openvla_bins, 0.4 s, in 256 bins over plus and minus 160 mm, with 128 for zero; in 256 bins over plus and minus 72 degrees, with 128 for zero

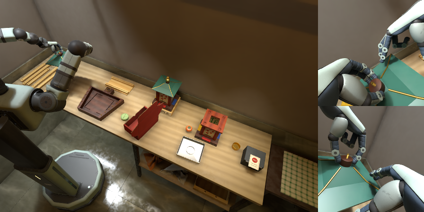R -628 -362 1379, -53 56 64, -39 -83 40, 81, tips 12 -10 103, 20 87 105, 5 90 105, -8 34 56. L -711 -377 1360, 23 65 73, -27 76 -59, 22, tips 13 -22 104, 19 -56 105, 5 -56 105, -8 -36 47. Base. Camera 1204, 3 -61 -79

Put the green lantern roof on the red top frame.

123 134 124 128 129 127 242 128 132 128 128 122 128 128 123 128 128 128 128 138 120 125 128 119 116 21 127 128 128 128 128 128 129 128 128 128 128 128 128 128 128
